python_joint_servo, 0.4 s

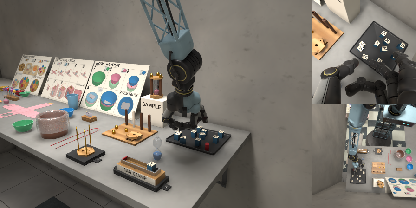R joints 39 54 12 101 49 24 -32, 737 -245 92, 37 31 -87, 69 -72 4, 29, tips 0 -27 176, 30 91 178, 0 25 178, -30 -25 119. Torso joints 616. Base. Camera 88 -767 423, 67 69 -29, 71 -70 -1
arm.servo_j([0.683, 0.940, 0.212, 1.771, 0.861, 0.415, -0.562])
arm.gripper.move(0.029)
arm.move_thumb(0.000, -0.027, 0.176)
arm.move_index(0.030, 0.091, 0.178)
arm.move_middle(0.000, 0.025, 0.178)
arm.move_ring(-0.030, -0.025, 0.119)
torso.move(0.616)
base.move(0.000, 0.000, 0.000)

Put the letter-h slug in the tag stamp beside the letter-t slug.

arm.servo_j([0.782, 0.939, 0.346, 1.864, 1.033, 0.205, -0.575])
arm.move_thumb(0.000, -0.028, 0.176)
